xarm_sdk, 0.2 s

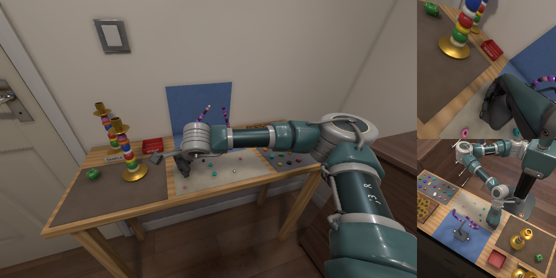R 539 -57 -4, 0 -1 -100, 97 24 -1, 2, tips 17 33 106, 18 57 108, 7 44 73, -10 40 66, -21 39 59. Base. Head -18 33. Camera 138 -30 401, 79 -25 -55, -30 -95 0
arm.set_servo_cartesian([539.0, -57.4, -3.8, -179.7, 0.4, 104.0])
arm.set_gripper_position(21)
arm.move_thumb(17.3, 33.2, 106.1)
arm.move_index(18.4, 57.5, 107.7)
arm.move_middle(6.7, 43.6, 73.4)
arm.move_ring(-9.6, 40.5, 65.9)
arm.move_little(-21.2, 38.8, 59.2)
base.move(0.0, 0.0, 0.0)
head.move(-17.7, 33.4)

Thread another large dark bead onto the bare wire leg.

arm.set_servo_cartesian([539.3, -57.1, 5.7, -179.7, 0.4, 104.0])
arm.set_gripper_position(0)
arm.move_thumb(18.3, 37.2, 104.1)
arm.move_index(19.4, 54.5, 105.7)
arm.move_middle(6.7, 43.6, 70.6)
arm.move_ring(-9.6, 40.5, 63.2)
arm.move_little(-20.2, 38.8, 56.3)
base.move(-0.2, -0.1, 0.0)
